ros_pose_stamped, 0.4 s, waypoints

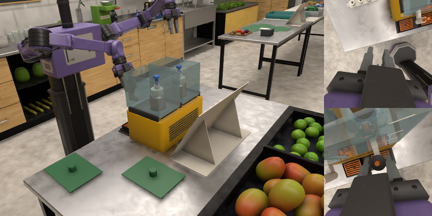R 532 -4 231, 49 -6 -87, -12 -99 0, 37. L 474 428 427, 27 -12 -96, -40 -92 0, 26. Base. Camera 1455 -805 718, -60 66 -45, 76 65 -4
right_pose: {position: {x: 0.5324, y: -0.0039, z: 0.2306}, orientation: {x: 0.965, y: -0.058, z: 0.255, w: 0.014}}
right_gripper: {position: 0.0370}
left_pose: {position: {x: 0.4740, y: 0.4285, z: 0.4272}, orientation: {x: 0.968, y: -0.203, z: 0.145, w: 0.031}}
left_gripper: {position: 0.0256}
base: {forward: 0.0000, left: 0.0000, turn_left: 0.000}

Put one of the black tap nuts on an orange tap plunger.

right_pose: {position: {x: 0.5331, y: -0.0030, z: 0.2296}, orientation: {x: 0.908, y: -0.330, z: 0.243, w: 0.086}}
right_gripper: {position: 0.0000}
left_pose: {position: {x: 0.4746, y: 0.4284, z: 0.4270}, orientation: {x: 0.969, y: -0.197, z: 0.144, w: 0.030}}
base: {forward: -0.0005, left: 0.0000, turn_left: 0.000}
